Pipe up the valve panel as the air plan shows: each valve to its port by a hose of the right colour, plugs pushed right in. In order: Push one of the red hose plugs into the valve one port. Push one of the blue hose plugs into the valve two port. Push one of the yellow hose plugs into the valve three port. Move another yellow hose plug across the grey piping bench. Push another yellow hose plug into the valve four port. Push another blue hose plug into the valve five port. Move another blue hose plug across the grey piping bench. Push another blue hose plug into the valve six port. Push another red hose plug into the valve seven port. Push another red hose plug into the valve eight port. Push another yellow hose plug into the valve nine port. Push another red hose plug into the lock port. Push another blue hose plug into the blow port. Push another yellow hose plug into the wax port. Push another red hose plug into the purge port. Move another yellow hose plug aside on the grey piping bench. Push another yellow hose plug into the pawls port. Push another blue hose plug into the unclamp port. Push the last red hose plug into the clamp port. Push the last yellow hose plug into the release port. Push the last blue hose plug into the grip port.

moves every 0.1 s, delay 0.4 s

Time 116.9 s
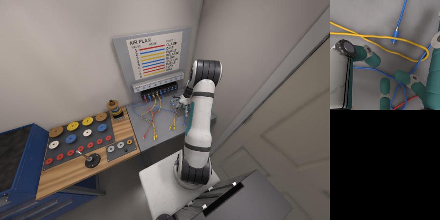C550 R537686412476597495589524538033t500476633i612464630m515520633r486520633l388464630e540557341

R486499528499534507500
R485501528499528508500
R489505520500519506500
R494509510500510503500
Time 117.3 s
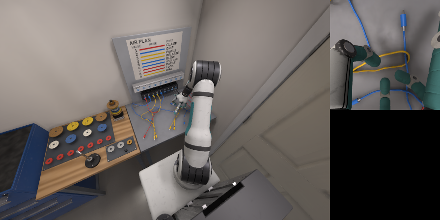C550 R532686425468594511592533481033t500476633i612464630m515520633r486520633l388464630e539558343

R498507503500504501500
hold
hold
R497504501
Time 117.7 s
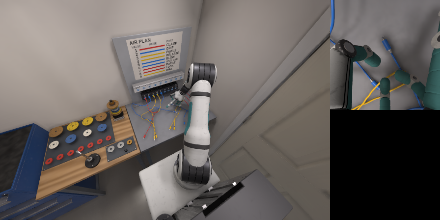C550 R527688434466592520579540454033t500476633i612464630m515520633r486520633l388464630e538562346

R494509505
R490513508500501500500
R488515510501502500500
R489514509
